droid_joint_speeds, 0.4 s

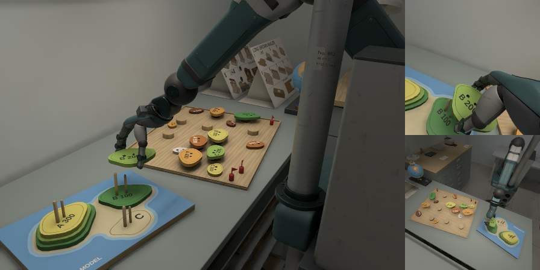R joints -96 35 103 2 27, -30 620 125, -28 8 -96, 26 96 1, 81, tips 15 -1 124, 21 95 126, 5 95 125. Torso joints 598. Base. Camera -600 38 541, 77 49 -40, 55 -84 3

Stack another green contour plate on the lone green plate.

[-0.14, 0.09, 0.00, -0.12, 0.07, 0.31, 0.000, 0.000, 0.000, 0.000, 0.000, 0.000, 0.000, 0.000, 0.000, 0.000, 0.000, 0.000, 0.000]
